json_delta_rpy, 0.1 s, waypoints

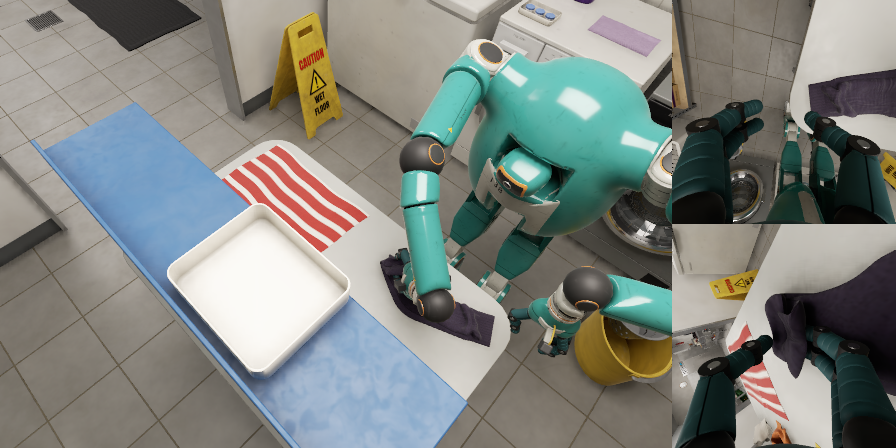R 440 -104 860, -42 -62 -67, 37 56 -74, 24, tips 0 -21 145, 12 20 147, -12 20 147. L 418 221 943, 1 1 -100, 17 -99 -1, 46, tips 0 32 146, 12 -31 146, -12 -31 147. Base. Camera 929 112 1809, -41 -37 -83, -69 72 2

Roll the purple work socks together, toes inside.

{"right": {"position": {"x": 7.5, "y": 12.1, "z": 11.4}, "rotation": {"roll": 0.2, "pitch": -0.6, "yaw": 0.1}, "grip": 0.20, "thumb": {"thumb_x": 0.0, "thumb_y": -0.2, "thumb_z": 0.3}, "index": {"index_x": 0.0, "index_y": 0.8, "index_z": -0.4}, "middle": {"middle_x": 0.0, "middle_y": 0.1, "middle_z": 0.0}}, "left": {"position": {"x": -0.1, "y": 0.0, "z": 0.1}, "thumb": {"thumb_x": 0.0, "thumb_y": 0.0, "thumb_z": 0.1}, "index": {"index_x": 0.0, "index_y": -0.7, "index_z": 0.0}, "middle": {"middle_x": 0.0, "middle_y": 0.1, "middle_z": 0.0}}, "base": {"forward": 0.0, "left": -0.2, "turn_left": 0.0}}
